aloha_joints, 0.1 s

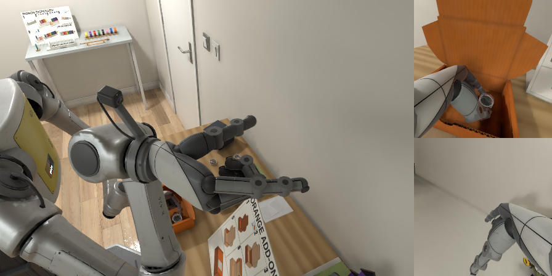R joints 41 49 12 137 -11 -105 121, 514 -506 691, 99 -10 12, -10 -100 -1, 74, tips 9 -10 133, 16 112 134, 6 47 81, -11 43 71. L joints 23 13 -85 104 -29 -83 138, 443 -117 23, 32 -56 -77, -87 -49 0, 21, tips 14 -22 134, 17 -70 135, 7 -49 68, -11 -47 60. Torso joints 850. Base. Camera 364 -690 908, 27 70 -66, 92 -39 -4
[0.410, 0.235, -1.475, 1.808, -0.499, -1.455, 2.411, 0.20, 0.014, -0.022, 0.134, 0.017, -0.070, 0.135, 0.007, -0.049, 0.068, -0.011, -0.047, 0.060, 0.713, 0.851, 0.201, 2.397, -0.186, -1.828, 2.118, 0.71, 0.009, -0.010, 0.133, 0.016, 0.112, 0.134, 0.006, 0.047, 0.081, -0.011, 0.043, 0.071, 0.850, 0.000, 0.000, 0.000]

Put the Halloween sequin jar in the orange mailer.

[0.410, 0.235, -1.475, 1.808, -0.499, -1.455, 2.411, 0.07, 0.014, -0.023, 0.134, 0.017, -0.069, 0.135, 0.007, -0.049, 0.068, -0.011, -0.047, 0.060, 0.713, 0.851, 0.201, 2.397, -0.186, -1.828, 2.118, 0.71, 0.009, -0.010, 0.133, 0.016, 0.112, 0.134, 0.007, 0.047, 0.081, -0.011, 0.043, 0.071, 0.850, 0.000, 0.000, 0.000]
